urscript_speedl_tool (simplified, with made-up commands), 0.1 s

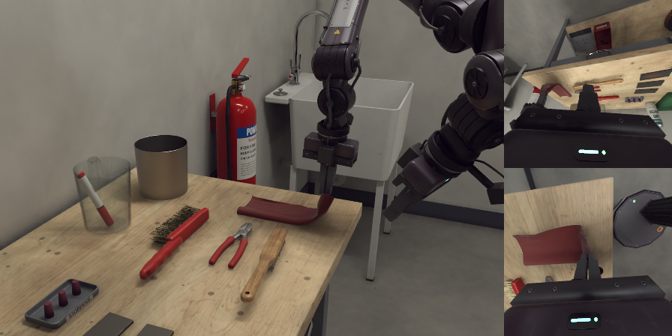R 169 499 1103, -5 100 2, 92 5 -40, 2. L 226 386 768, -39 85 36, -68 0 -74, 0. Camera 582, 0 38 93, 100 -1 0

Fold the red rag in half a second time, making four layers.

right: speedl(in_tool([0.000, -0.141, -0.087, -0.15, -0.04, -0.07]), a=5)
right: rq_move(254)
left: speedl(in_tool([0.000, 0.000, 0.000, 0.00, 0.00, 0.00]), a=5)
left: rq_move(255)
